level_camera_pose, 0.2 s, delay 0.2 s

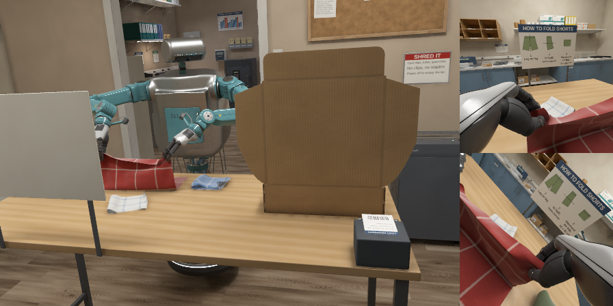R -550 404 1511, -5 99 -16, -9 -17 -98, 0, tips 15 43 123, 20 56 125, 4 53 124. L -271 399 1446, -67 74 -5, 11 17 98, 0, tips 16 -43 122, 21 -57 124, 4 -57 124. Base. Camera 536, -2 27 96, 100 7 0
R363601628495599484491483402000t500500500i500500500m500500500 L432600611433574495511517598000t500500500i500500500m500500500 B500500500

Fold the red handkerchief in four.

R364605635493596473491472404000t502504499i500496499m500499500 L434604619433573490516527595000t501497499i500503499
